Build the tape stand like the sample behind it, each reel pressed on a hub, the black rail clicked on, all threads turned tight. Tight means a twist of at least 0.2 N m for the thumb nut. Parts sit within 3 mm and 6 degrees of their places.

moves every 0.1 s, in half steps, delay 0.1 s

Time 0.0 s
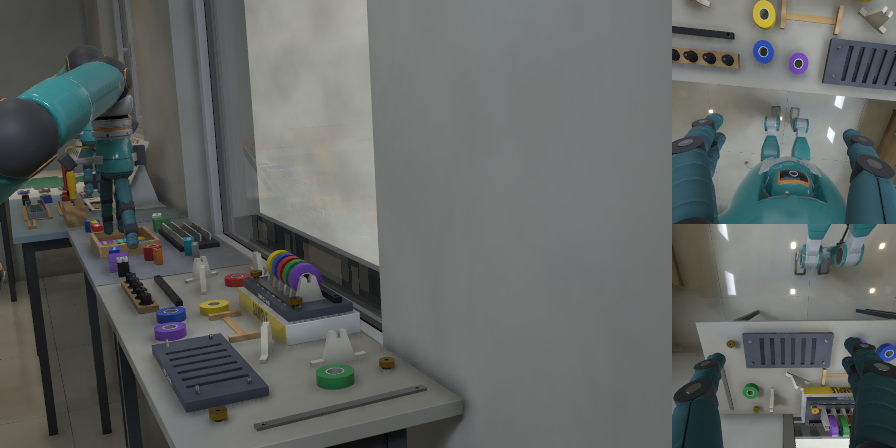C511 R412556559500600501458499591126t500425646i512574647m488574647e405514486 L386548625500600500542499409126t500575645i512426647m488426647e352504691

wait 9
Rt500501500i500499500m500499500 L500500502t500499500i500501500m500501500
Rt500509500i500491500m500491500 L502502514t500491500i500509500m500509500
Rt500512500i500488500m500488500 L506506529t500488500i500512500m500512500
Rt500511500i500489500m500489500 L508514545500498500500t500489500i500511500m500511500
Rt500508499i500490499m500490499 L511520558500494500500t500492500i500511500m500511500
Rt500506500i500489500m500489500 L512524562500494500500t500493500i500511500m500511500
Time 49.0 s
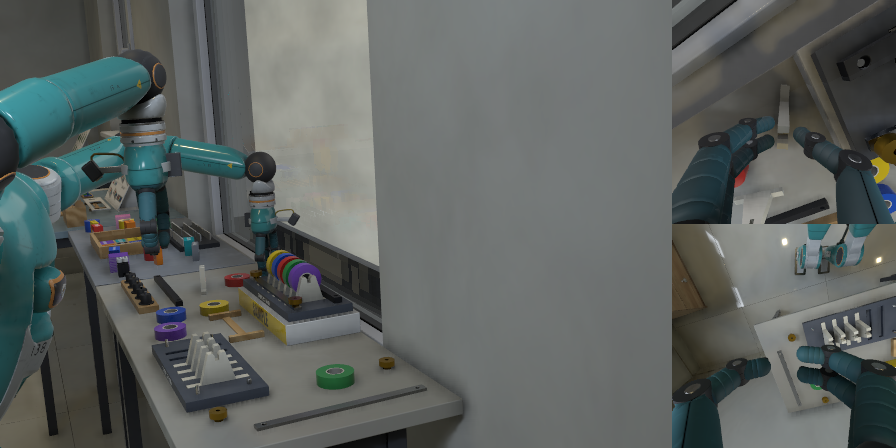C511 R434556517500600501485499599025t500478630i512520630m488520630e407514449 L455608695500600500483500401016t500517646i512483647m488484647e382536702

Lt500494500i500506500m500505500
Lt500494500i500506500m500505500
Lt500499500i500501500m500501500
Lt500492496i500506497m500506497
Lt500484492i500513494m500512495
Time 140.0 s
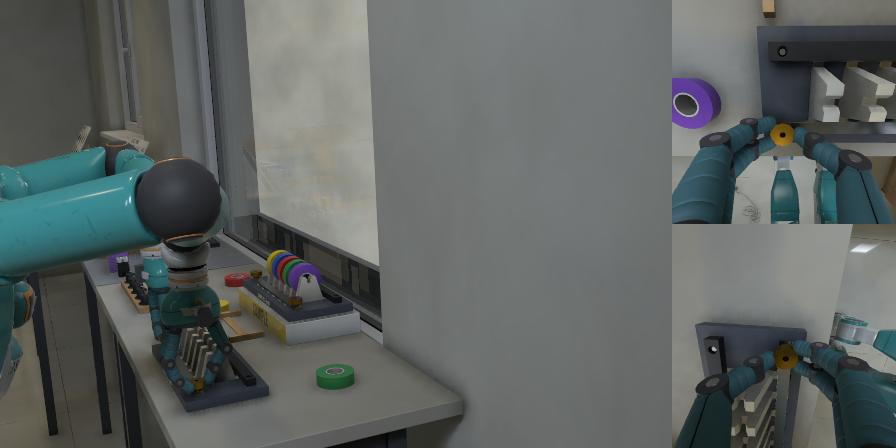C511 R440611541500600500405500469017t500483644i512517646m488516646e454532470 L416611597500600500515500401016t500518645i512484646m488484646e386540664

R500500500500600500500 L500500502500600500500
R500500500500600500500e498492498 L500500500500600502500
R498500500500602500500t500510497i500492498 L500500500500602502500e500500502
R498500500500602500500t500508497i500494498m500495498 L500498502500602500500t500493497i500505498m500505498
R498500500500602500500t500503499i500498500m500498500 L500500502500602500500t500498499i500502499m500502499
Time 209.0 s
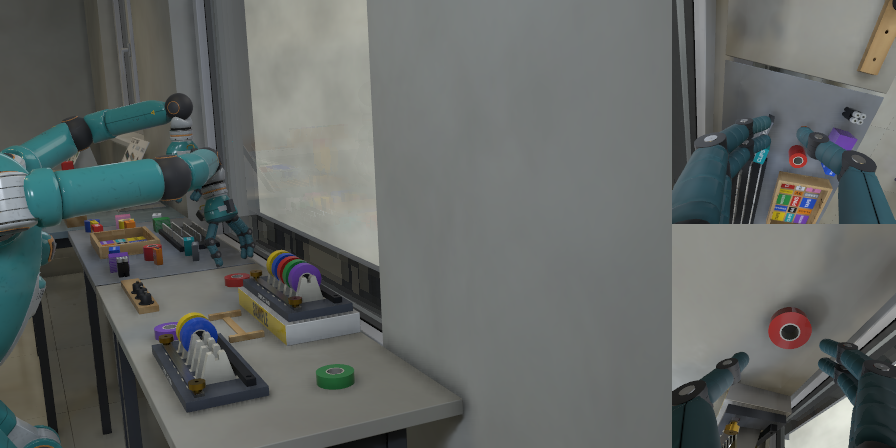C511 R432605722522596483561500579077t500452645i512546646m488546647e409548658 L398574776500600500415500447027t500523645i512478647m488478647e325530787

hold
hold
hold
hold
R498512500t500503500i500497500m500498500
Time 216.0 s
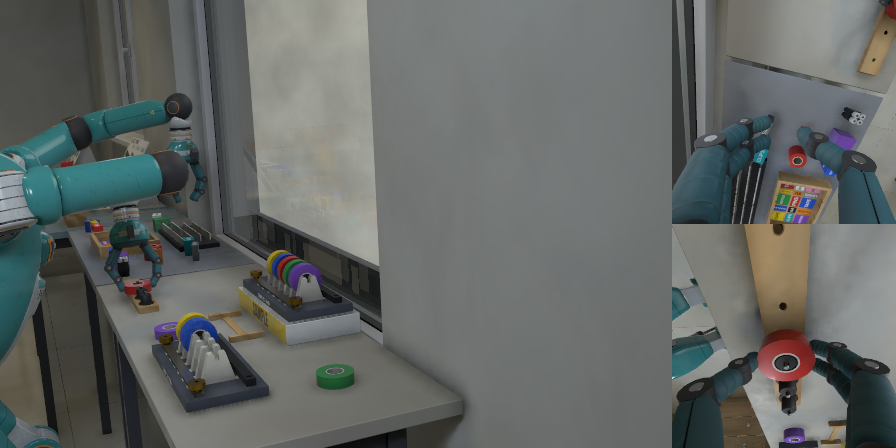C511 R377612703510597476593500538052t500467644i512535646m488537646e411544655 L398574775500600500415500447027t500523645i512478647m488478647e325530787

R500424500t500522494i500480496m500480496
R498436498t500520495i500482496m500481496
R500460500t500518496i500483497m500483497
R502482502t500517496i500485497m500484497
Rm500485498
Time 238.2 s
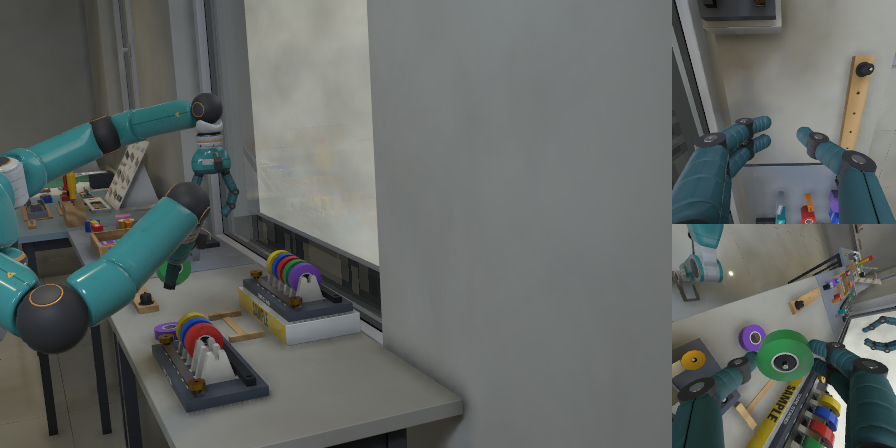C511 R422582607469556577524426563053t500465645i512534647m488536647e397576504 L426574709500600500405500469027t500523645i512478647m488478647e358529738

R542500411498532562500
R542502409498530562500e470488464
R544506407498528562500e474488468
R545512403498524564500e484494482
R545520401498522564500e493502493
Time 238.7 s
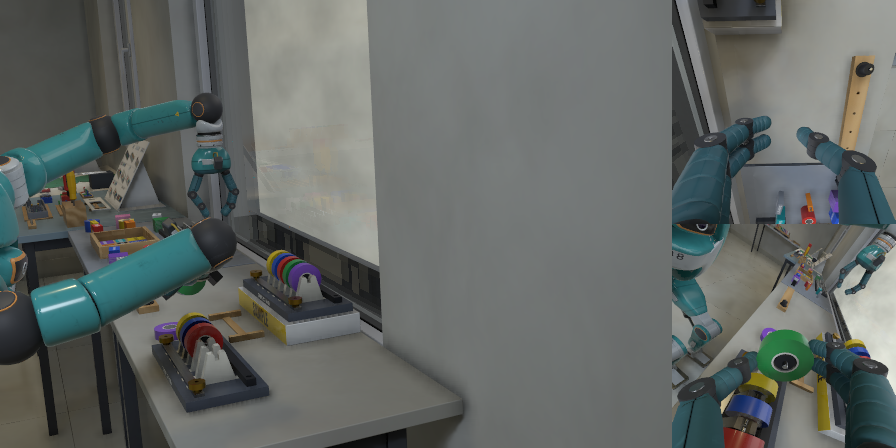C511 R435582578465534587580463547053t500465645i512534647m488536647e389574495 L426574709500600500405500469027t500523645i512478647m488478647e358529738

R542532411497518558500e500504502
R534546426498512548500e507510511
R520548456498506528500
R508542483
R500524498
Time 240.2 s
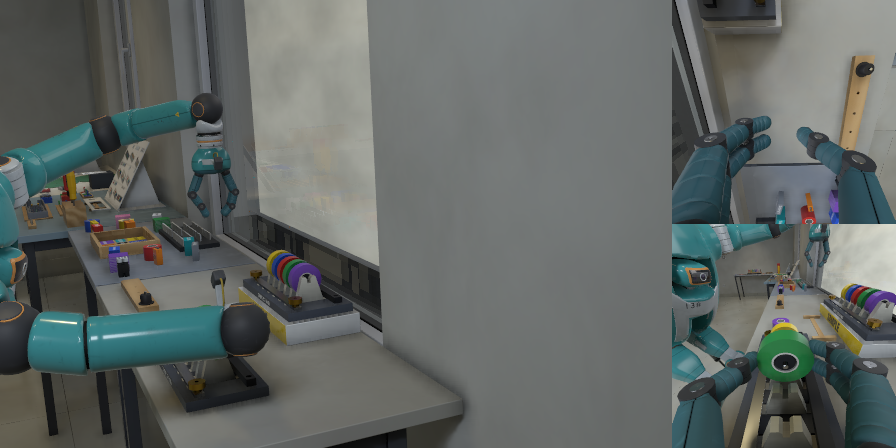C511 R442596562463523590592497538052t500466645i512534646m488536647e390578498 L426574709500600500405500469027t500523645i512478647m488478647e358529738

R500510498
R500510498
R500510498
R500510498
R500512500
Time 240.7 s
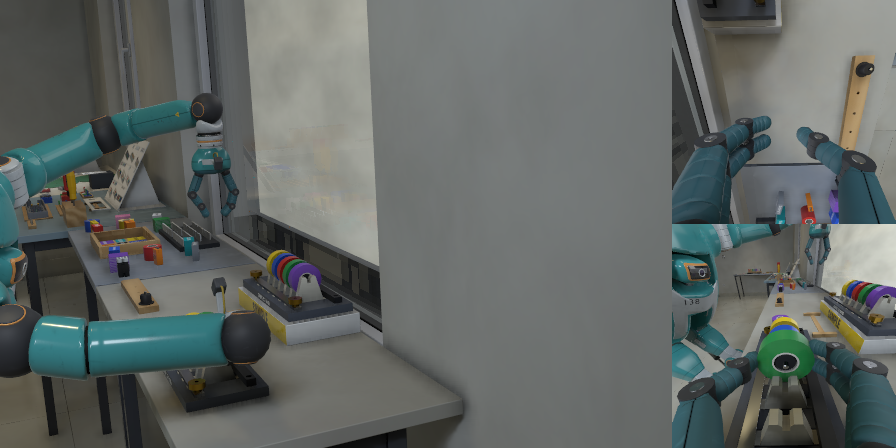C511 R442599561463523590592497538052t500466645i512534647m488536647e390580499 L426574709500600500405500469027t500523645i512478647m488478647e358529738

R500512500
R500510500
R500510500
R500510500
R500510500
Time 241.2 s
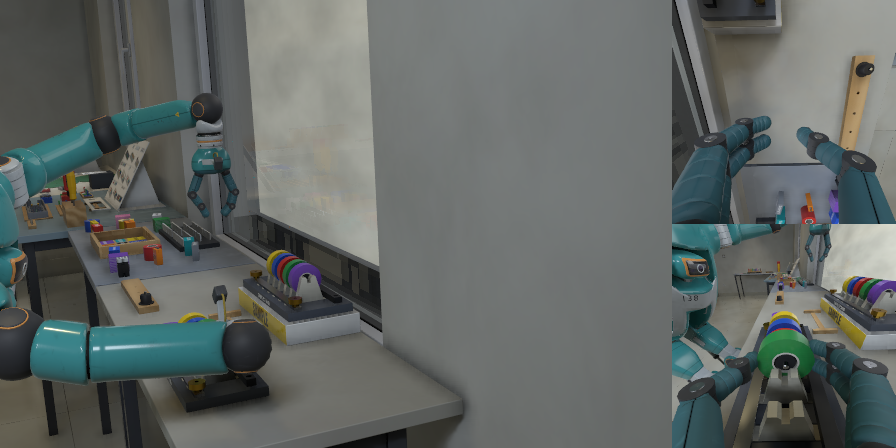C511 R443602562463523590592497538052t500466645i512534647m488536647e390581500 L426574709500600500405500469027t500523645i512478647m488478647e358529738

R500510500
R500510500
R500510500
R500510500
R500512500
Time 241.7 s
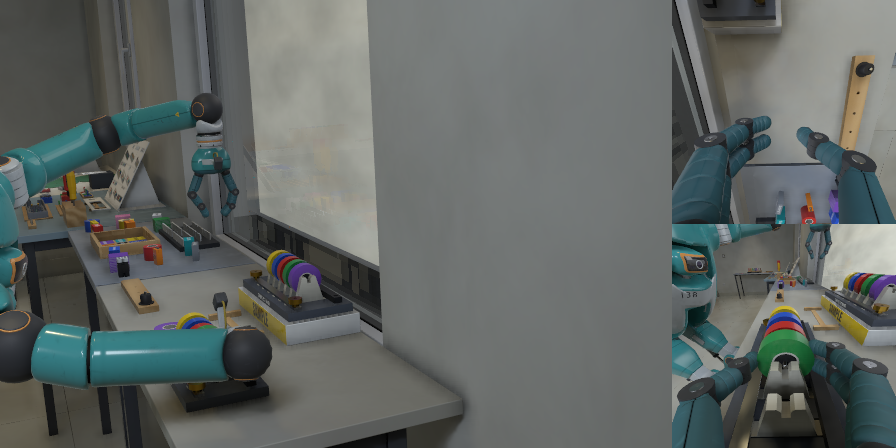C511 R442605561463523590592497538052t500466645i512534647m488536647e390582500 L426574709500600500405500469027t500523645i512478647m488478647e358529738

R500510502
R500506500
R500500500
hold
hold
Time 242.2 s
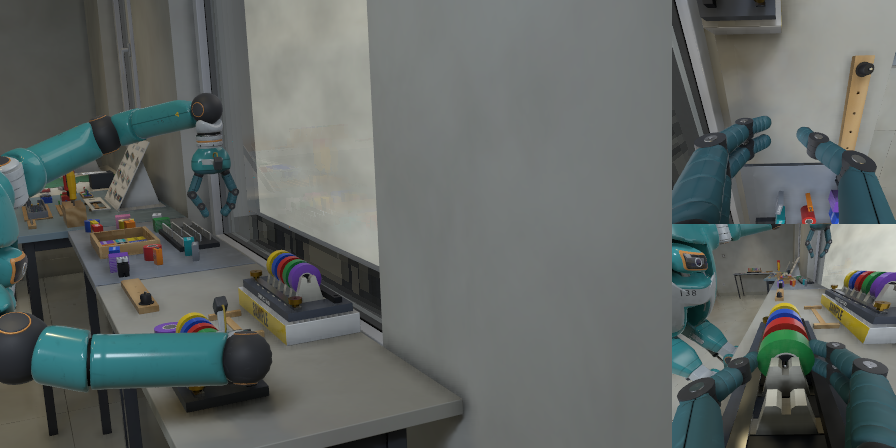C511 R442605562463523590592497538052t500466645i512534647m488536647e390583501 L426574709500600500405500469027t500523645i512478647m488478647e358529738

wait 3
Rt500523494
Rt500512498i500491499m500490499
Rt500499500i500500501m500500501
Rt500498500i500502500m500502500
Rt500498500i500503500m500503500
Rt500497500i500503500m500503500
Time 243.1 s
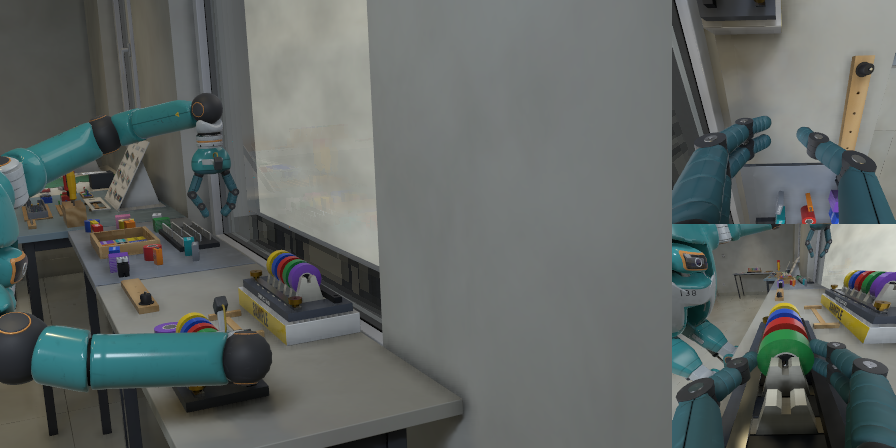C511 R442605562463523590592497538056t500463645i512536647m488538647e390583501 L426574709500600500405500469027t500523645i512478647m488478647e358529738

Rt500495500i500505500m500504500
Rt500495500m500502499
hold
hold
hold
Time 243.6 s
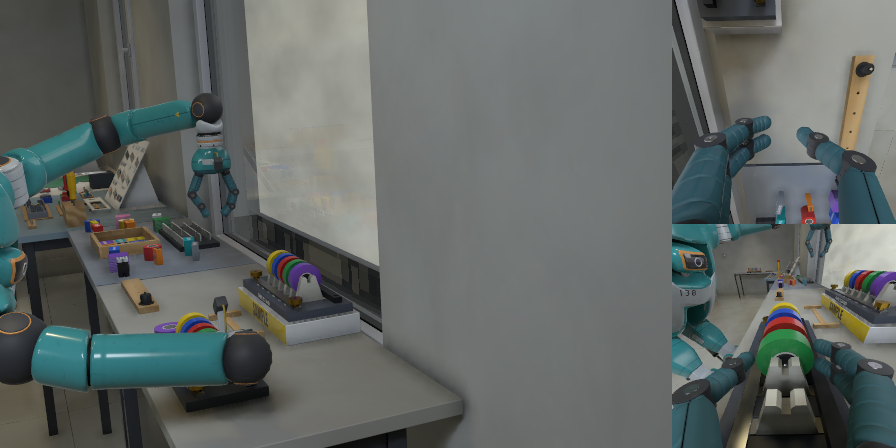C511 R442605562463523590592497538066t500458645i512541647m488541647e390583501 L426574709500600500405500469027t500523645i512478647m488478647e358529738

hold
hold
hold
hold
hold
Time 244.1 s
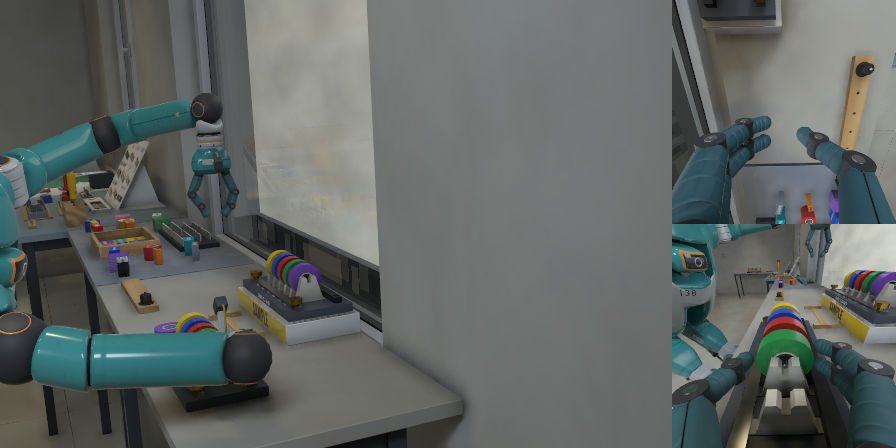C511 R442605562463523590592497538066t500458645i512541647m488541647e390583501 L426574709500600500405500469027t500523645i512478647m488478647e358529738

R503478492t500494500i500506499m500505500
R505456491498500498500
R489454523487500488500i500505500
R468462564475500477500i500502500
R455472585466498465500
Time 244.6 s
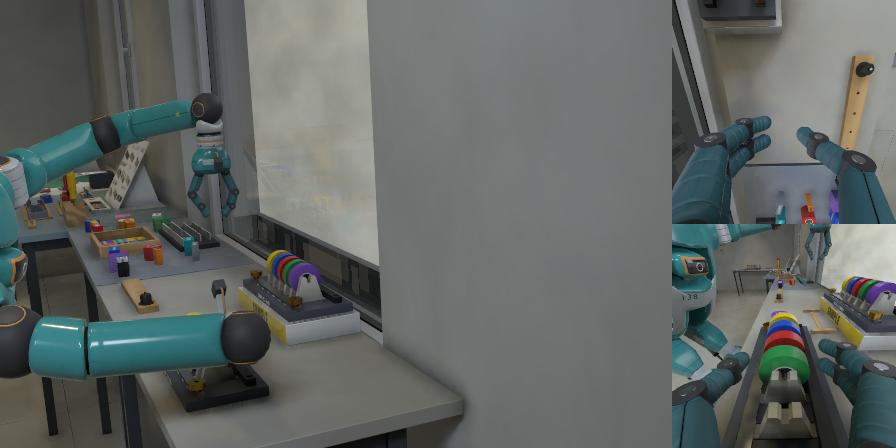C511 R441598565465531588592494539076t500453645i512546647m488546647e388577495 L426574709500600500405500469027t500523645i512478647m488478647e358529738

R454482591457496458500e497442475
R456492589453494458500
R457496587451492457500
R457498585449490459500
R459500586449488459500
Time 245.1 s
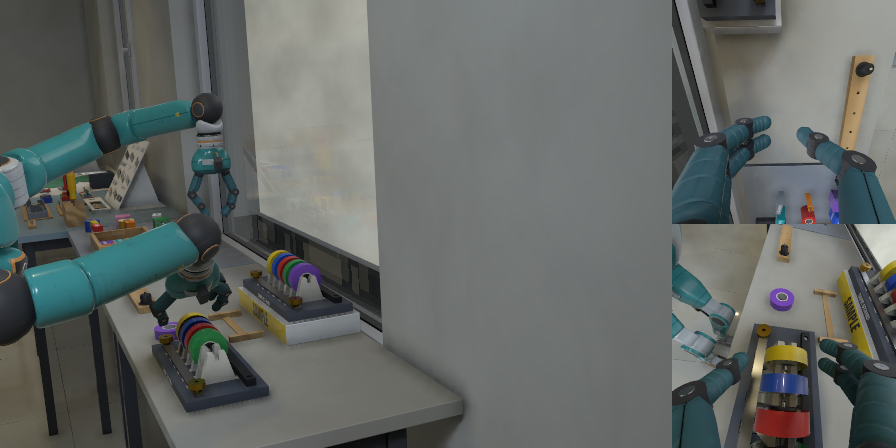C511 R427596591484579559582478552077t500452645i512547647m488546647e394563497 L426574709500600500405500469027t500523645i512478647m488478647e358529738

R459504586448486463500
R459506586446486465500
R458510589444484467500
R456514591443484471500
R456520589447486473500e543450687
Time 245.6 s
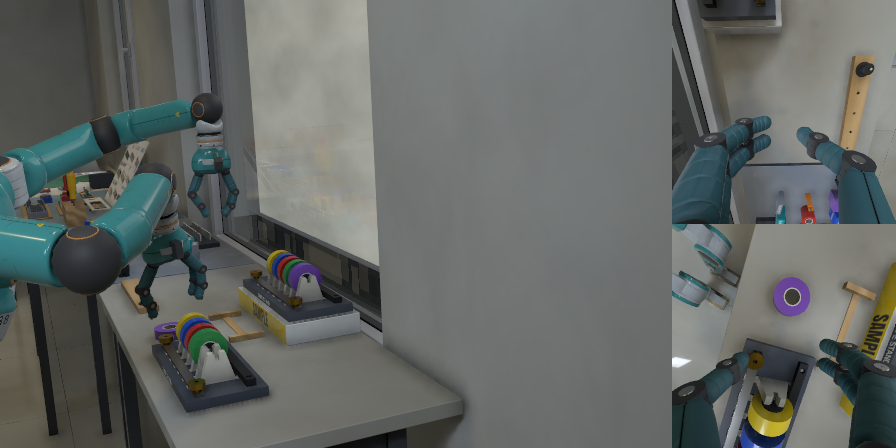C511 R417599612505599515568485572077t500452645i512547647m488546647e416556535 L426574709500600500405500469027t500523645i512478647m488478647e358529738

R457526585452486478500e518428676
R468528562468490486500e500448631
R481530536485496494500e496490566
R492522517
hold
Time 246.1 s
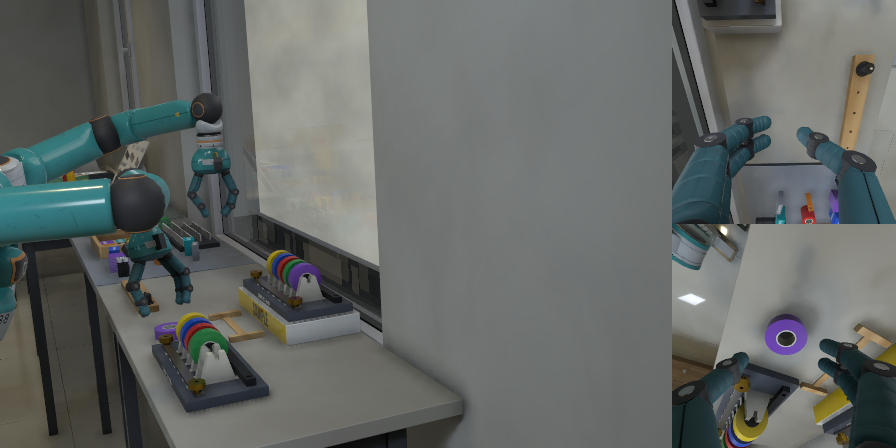C511 R409606628519597485561500579077t500452645i512547647m488546647e418547565 L426574709500600500405500469027t500523645i512478647m488478647e358529738

hold
hold
R500510498t500502500i500498500m500498500
R502524498t500504500i500497500m500497500
R506538497t500511500i500492500m500492500
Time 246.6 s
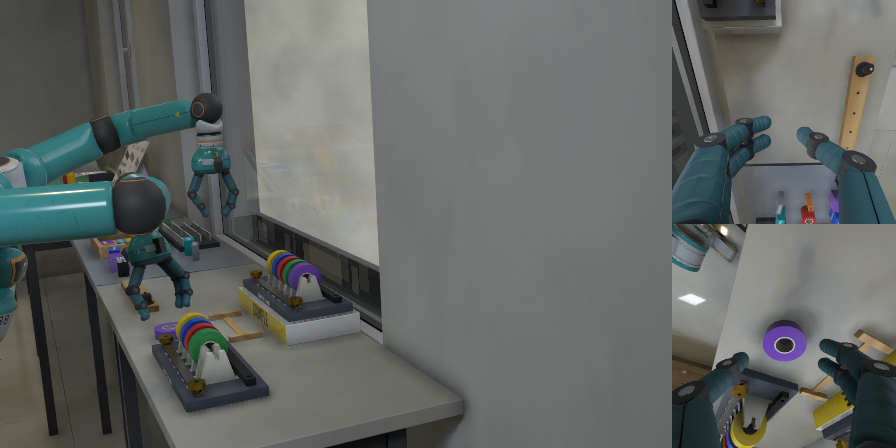C511 R409608628519597485561500579076t500453645i512546647m488545646e418549565 L426574709500600500405500469027t500523645i512478647m488478647e358529738

R507544495t500504500i500497500m500497500
R507536495t500498500i500501500m500501500
R504522497
R502510498i500502500
hold
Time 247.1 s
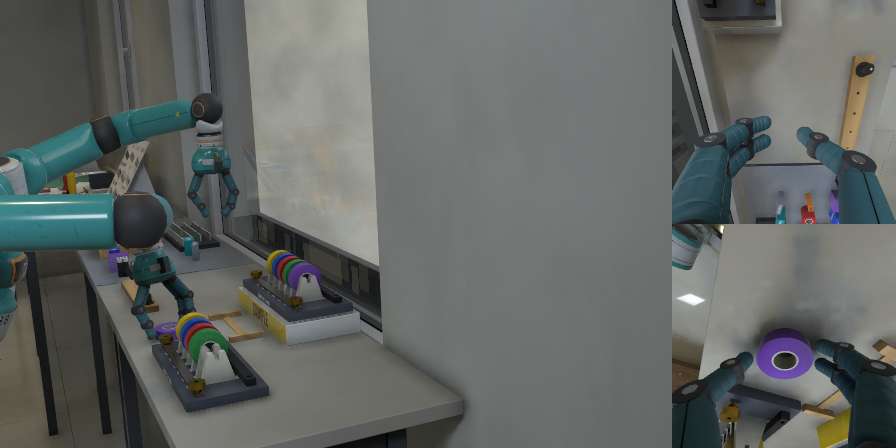C511 R411616627519597485561500579071t500456645i512543646m488543647e418554564 L426574709500600500405500469027t500523645i512478647m488478647e358529738

hold
Rt500503500i500497500m500497500
Rt500504500
Rt500510500i500493500m500493500
Rt500515498i500488499m500489499
Rm500490499
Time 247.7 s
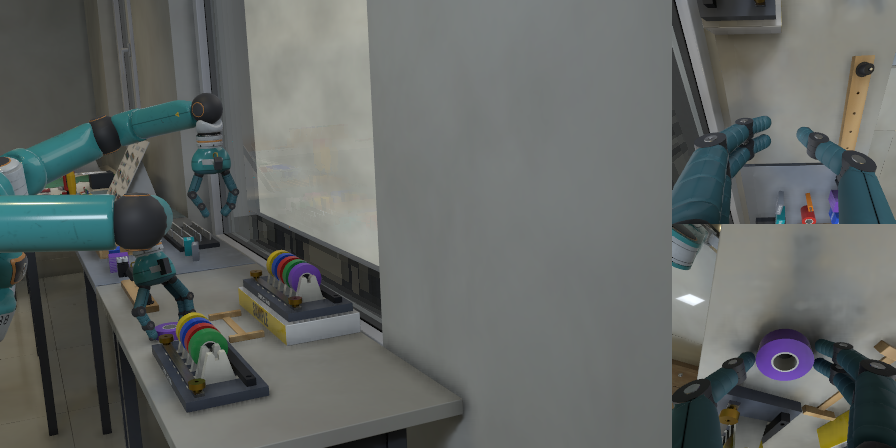C511 R411616627519597486561500579057t500464645i512538646m488537646e418554563 L426574709500600500405500469027t500523645i512478647m488478647e358529738

Rt500512498i500489499m500489499
Rt500511498m500488498
Rt500514498i500489499m500486498
Ri500489499
hold
Rt500514497
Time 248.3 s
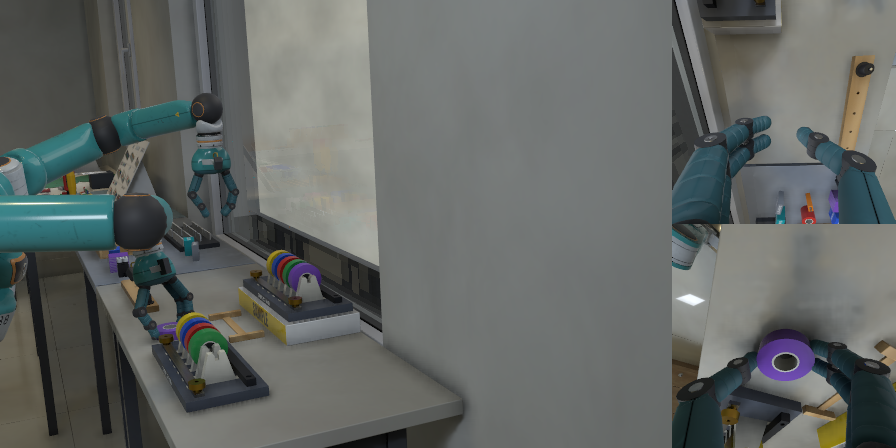C511 R411616627519597486561500579053t500465645i512535646m488536646e418554563 L426574709500600500405500469027t500523645i512478647m488478647e358529738

R500498502
R492486515500498500500
R484472534500494500500
R472464565500484500500
R461462588500472500500
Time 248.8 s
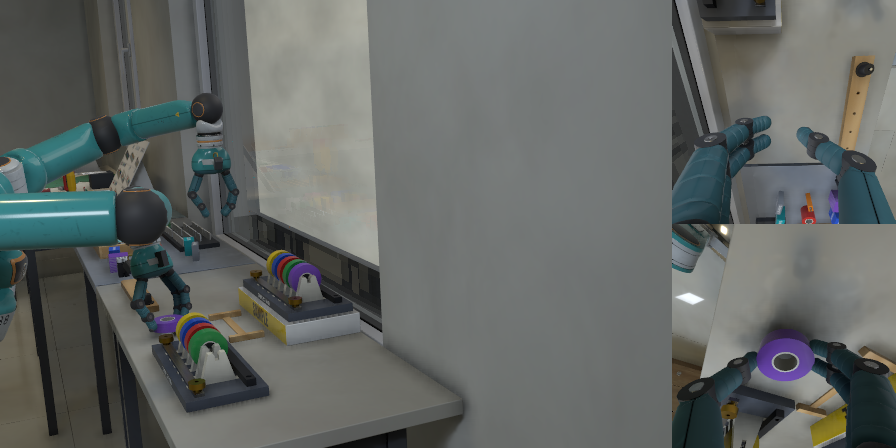C511 R408611635520597487556500583053t500465645i512535646m488536646e416551571 L426574709500600500405500469027t500523645i512478647m488478647e358529738

R453466597500466500500e472474591
R451468599500462500500e467474589
R453470601500462500500e461478586
R453474599500464500500e455480581
R456478593502470498500
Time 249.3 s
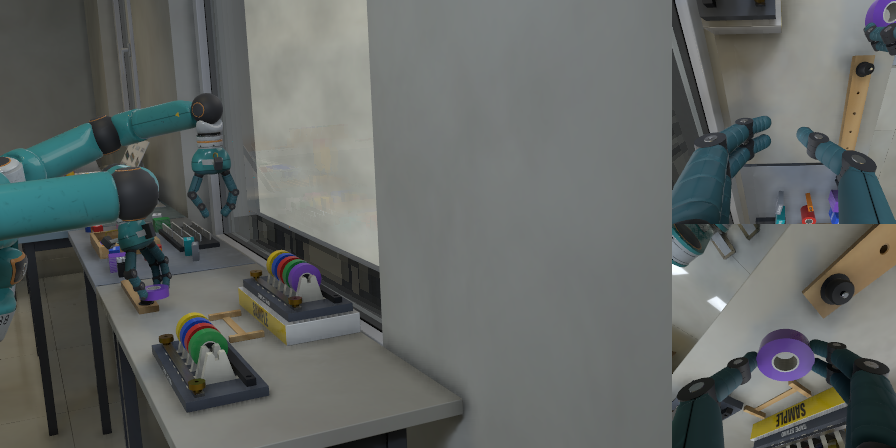C511 R395603663523597494525501597053t500465645i512535646m488536646e406545596 L426574709500600500405500469027t500523645i512478647m488478647e358529738

R462486580502476498500
R473502555500486500500
R486512532
R494510513
R500504502502500498500
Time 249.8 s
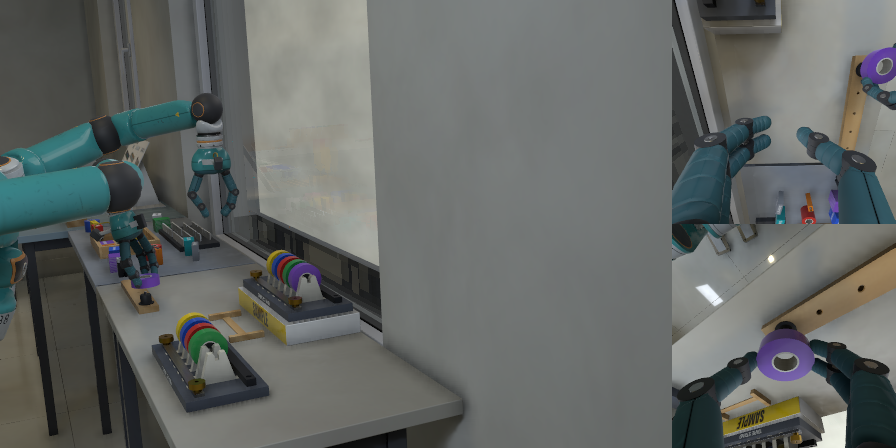C511 R388603676524597496514500599053t500465645i512535646m488536646e398545608 L426574709500600500405500469027t500523645i512478647m488478647e358529738

hold
R500500500
hold
R498504500500500502500
R498508500
R498510500
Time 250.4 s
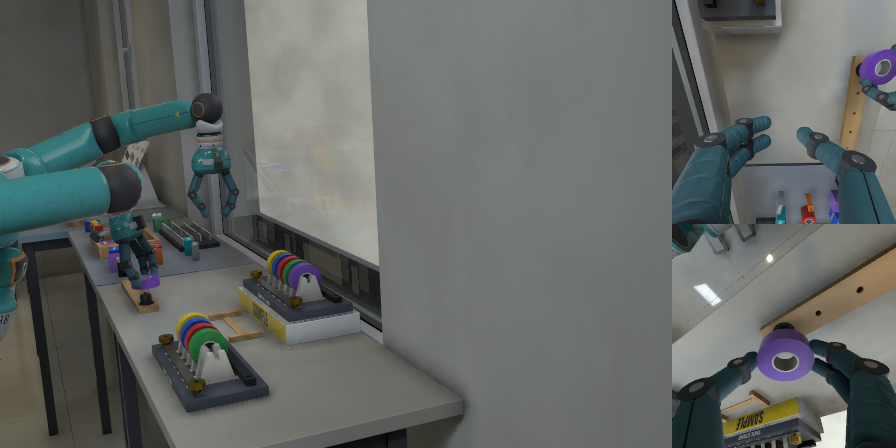C511 R388604676524597497513500599053t500465645i512535646m488536646e398546607 L426574709500600500405500469027t500523645i512478647m488478647e358529738

R498510500
R498510500500500502500
R498510500
R498510500
R500510500
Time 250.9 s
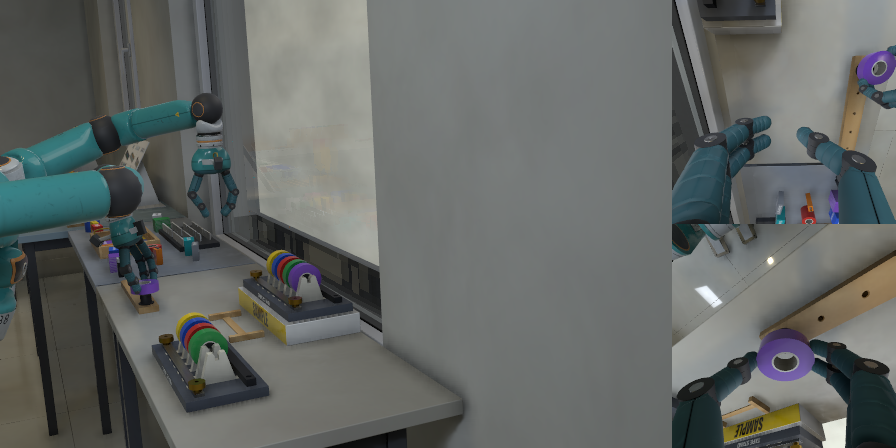C511 R388606676523597497513500599053t500465645i512535646m488536646e398547607 L426574709500600500405500469027t500523645i512478647m488478647e358529738

R500510500
R500508500
R500508500
R500510500
hold
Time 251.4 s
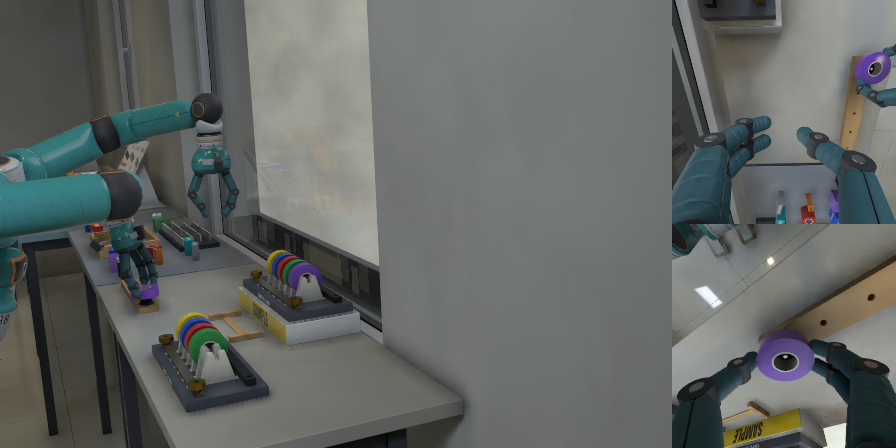C511 R387609676523597497513500599053t500465645i512535646m488536646e398549607 L426574709500600500405500469027t500523645i512478647m488478647e358529738

hold
hold
R500504500t500526493i500481496m500478496
R500510500t500540483i500469490m500467490
R500518500t500544479i500466488m500463488
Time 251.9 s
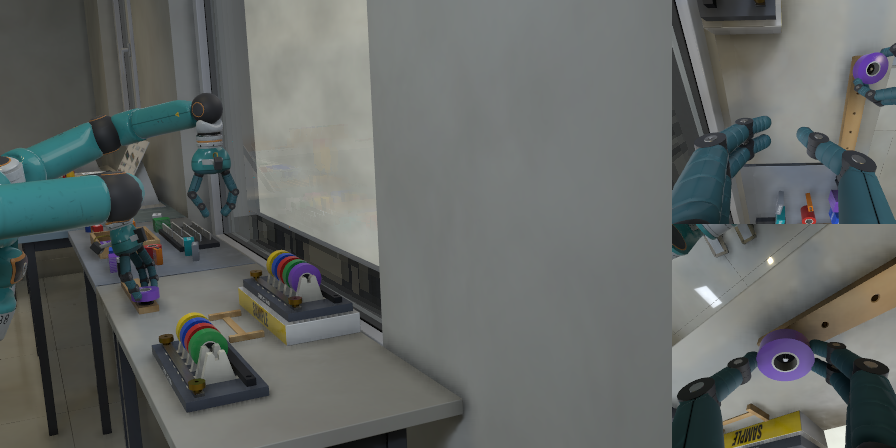C511 R388611676523597497514500599051t500466645i512534646m488535646e398550607 L426574709500600500405500469027t500523645i512478647m488478647e358529738

R500520500t500544479i500465488m500462487
R500520500
R498522500
R500524500
R500526500
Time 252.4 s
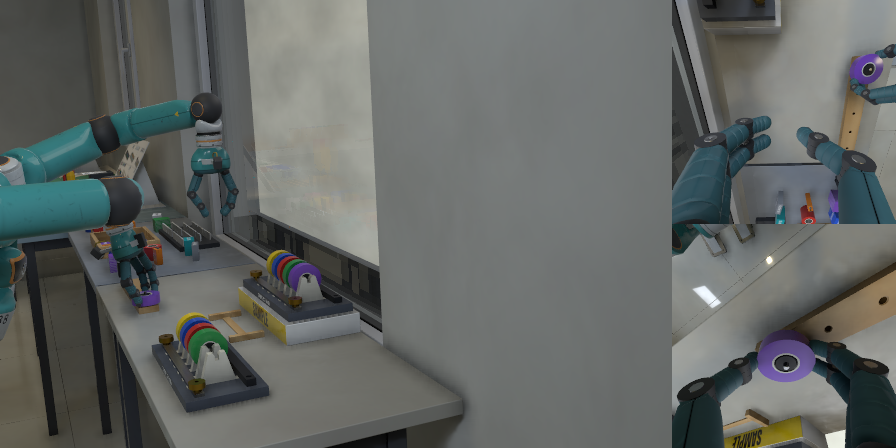C511 R388613676524597498514499599051t500467644i512534646m488535646e398551607 L426574709500600500405500469027t500523645i512478647m488478647e358529738

R500526500
hold
R500526500
hold
R500522500t500542482i500466489m500464489
R500502500t500536486i500471492m500469492
R503478492500500502500t500531490i500476494m500474494e509482489
R519460458509504505500t500524494i500480496m500478496e543476449
R539450418517510508500t500521495i500482496m500480496e573482398
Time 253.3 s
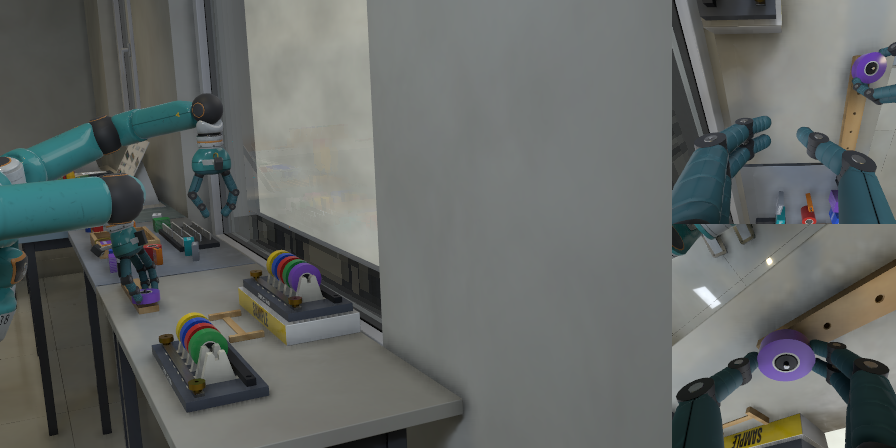C511 R390607670521598502516495599052t500466645i512534646m488536647e402548602 L426574709500600500405500469027t500523645i512478647m488478647e358529738

R549456399527516513500t500520496i500484497m500482497e580498363
R549462397530520516500t500519496i500485497m500483497e570510342
R550466395532522518500t500518496i500486497m500484497e552518331
R550468395534522520500t500517496m500485497e530526324
R552470396535522525500i500487498e509528320
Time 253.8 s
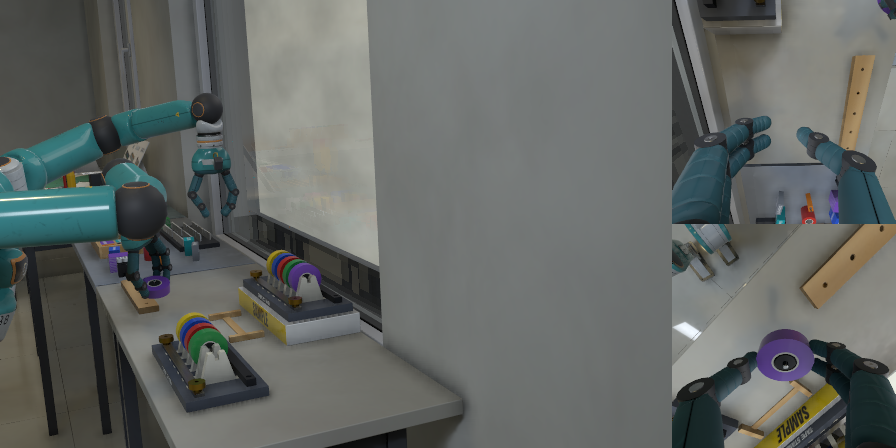C511 R402598645510596526534472590053t500465645i512534646m488536647e418552559 L426574709500600500405500469027t500523645i512478647m488478647e358529738

R550474395535522529500i500488498m500486498
R550474395534522531500t500516497
R552474396534522533500
R552478394534522535500
R552480394532520536500m500487498
